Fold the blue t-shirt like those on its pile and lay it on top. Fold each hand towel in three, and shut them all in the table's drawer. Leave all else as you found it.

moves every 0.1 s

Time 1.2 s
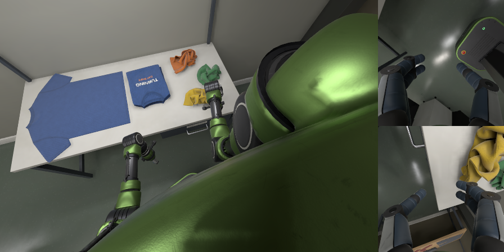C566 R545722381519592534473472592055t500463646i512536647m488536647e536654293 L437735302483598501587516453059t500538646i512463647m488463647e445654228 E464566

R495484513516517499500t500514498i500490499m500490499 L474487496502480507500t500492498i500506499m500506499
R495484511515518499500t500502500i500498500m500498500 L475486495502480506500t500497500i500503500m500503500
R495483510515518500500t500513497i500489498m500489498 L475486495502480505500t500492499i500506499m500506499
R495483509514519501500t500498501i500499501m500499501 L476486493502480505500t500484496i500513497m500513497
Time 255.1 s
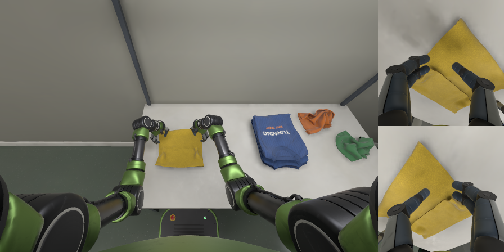C558 R516717370500600499577500436044t500469646i512530646m488530646e548652275 L456717368500600500574500567043t500531646i512470647m488470646e444654270 E500557

R499496524501519500500 L500496520500479500500
R500496524501519500500 L500497520500478500500
R500496524501519500500 L501496521500478500500
R500496523500518500500 L501497520501479501500
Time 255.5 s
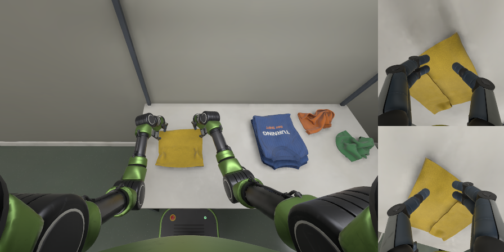C558 R515716379500600500560500420044t500469646i512530646m488530646e546650281 L456716375500600499555500584043t500531646i512470647m488470646e444653274 E500557

R500497520500516500500 L500496518501483501500
R500497515500512500500 L500497513501487500500
R500498509501508500500 L500497507501492500500
hold
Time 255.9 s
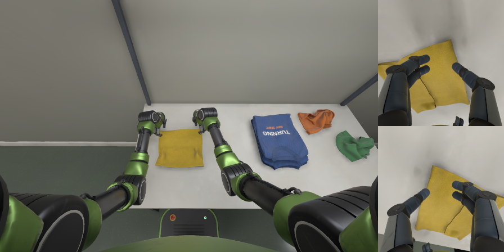C558 R515715385499600500547500412044t500469646i512530646m488530646e544647285 L456715380500600500539500592043t500531646i512470647m488470646e445651277 E500557

hold
hold
hold
L500500500
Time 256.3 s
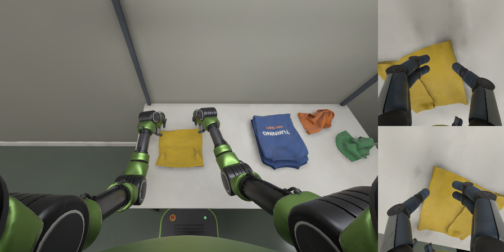C558 R515715385499600501546501411044t500469646i512530646m488530646e544647286 L456715380500600500539500592043t500531646i512470647m488470646e445652277 E500557

hold
hold
R500502500t500503499i500499500m500499500 L500502500t500498500i500502500m500501500
R500506500t500510498i500494499m500494499 L500506501t500491498i500507499m500506499
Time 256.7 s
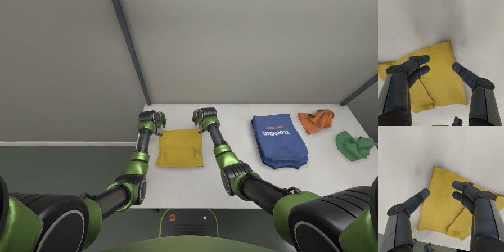C558 R515715385500600500546501411042t500470645i512529646m488529646e544647286 L456715381500600500539500592042t500530645i512471647m488471646e445651278 E500557

R500511502t500503499i500498500m500498500 L500511502t500497499i500503499m500502500
R501515504t500509498i500492499m500492499 L500515504t500491498i500508499m500507499
R501517504t500497501i500501501m500500501 L499517505t500503501i500499501m500499501
R501518504m500501501 L499518506i500498501
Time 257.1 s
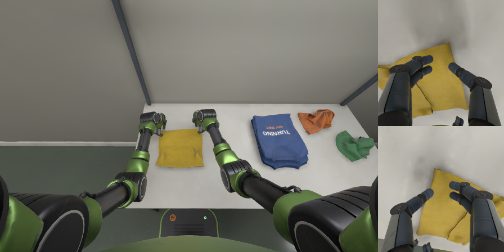C558 R515721387500600500546500411032t500475644i512525646m488525646e544646288 L455721382500600500539500592032t500525645i512476646m488475646e445651280 E500557

R500518504500500500500 L499518505500499500500
R500519503 L500519503i500498500
R500519502m500501500 L500518502
R500518500 L500518501
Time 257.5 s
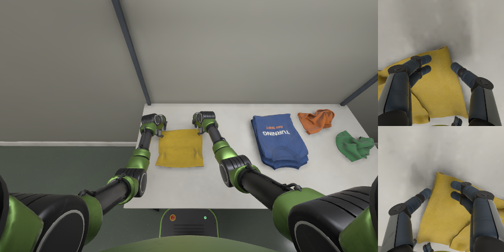C558 R515726388500600500546500411037t500472645i512527647m488526647e543643292 L455726384500600500538500593038t500528645i512473647m488473647e445649283 E500557

R500516499 L500516499
R500511499 L500512499
R501506499 L500507499
R501503498
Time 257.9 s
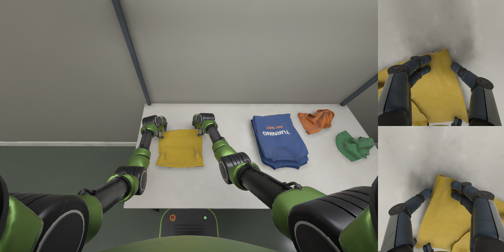C558 R515731388500600500546500411038t500472645i512527647m488527647e542642295 L455731384500600500538500593038t500528645i512473646m488473647e445648286 E500557

hold
hold
R501502498t500504500i500496500m500496500 L500502498t500496500i500504500m500504500
R502502497i500495500 L499502496t500495500m500505500
R502502496t500505500i500495500m500495500 L499502495t500495500i500505500
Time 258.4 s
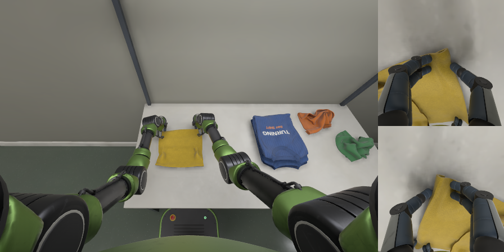C558 R515731388500600500546500411033t500475645i512524646m488525646e542642295 L455731384500600500538500593033t500525645i512475646m488475646e445648286 E500557

R502502495t500505500i500495500m500496500 L499502495t500495500i500504500m500505500
R502502495t500505500i500496500m500496500 L499502495t500495500i500504500m500505500
R502502495t500505500i500496500m500496500 L499502495t500495500i500504500
R502502495t500505500i500496500m500496500 L499502495t500495500m500504500
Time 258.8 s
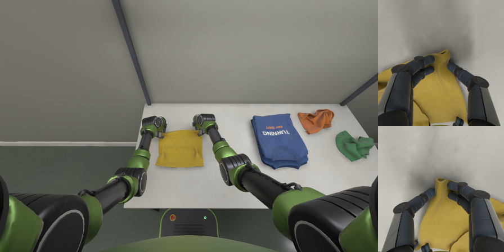C558 R516731387500600500546500411022t500480645i512519646m488520646e543643293 L455731383500600500538500593023t500520646i512480646m488480646e445649284 E500557

R502501495t500505500i500496501m500497501 L498502495t500495500i500503501m500504501
R503501495t500505500i500496501m500497501 L498502494t500495500i500503501m500504501
R503502495t500505500i500496501m500497501 L498502494t500494500i500504501m500504501
R503502494t500505500i500495500m500496500 L498502494t500494499i500504500m500505500
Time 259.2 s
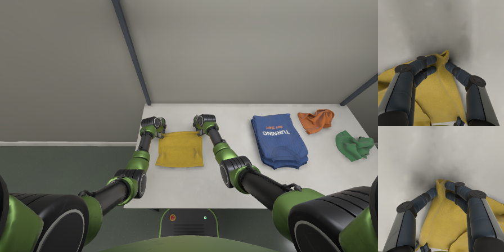C558 R516731386499600500546501411014t500485646i512515647m488516646e543644292 L454731382500600500538500593015t500517646i512484647m488485647e445650283 E500557

R503502494t500506499i500495500m500495500 L498503494t500498499i500505500m500505500
R503502494t500501499i500494500m500495500 L498503494i500505500m500505500
R503502495i500495500m500495500 L498503494i500505500m500505500
Ri500495500m500495500 Li500505500m500505500
